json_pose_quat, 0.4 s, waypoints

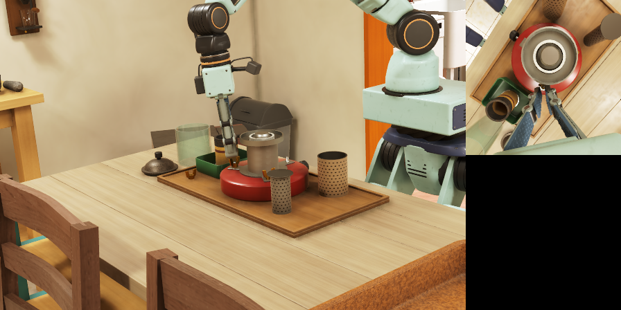R 563 -64 97, -5 10 -99, 62 78 4, 11. Base. Camera 1494 1187 547, -57 -77 -29, -79 61 -7
{"arm": {"position": [0.563, -0.064, 0.097], "rotation": [0.040, -0.326, -0.944, -0.037], "gripper": 0.011}, "base": [0.000, 0.000, 0.000]}

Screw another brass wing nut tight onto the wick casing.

{"arm": {"position": [0.561, -0.060, 0.096], "rotation": [0.026, 0.024, -0.998, -0.052]}}
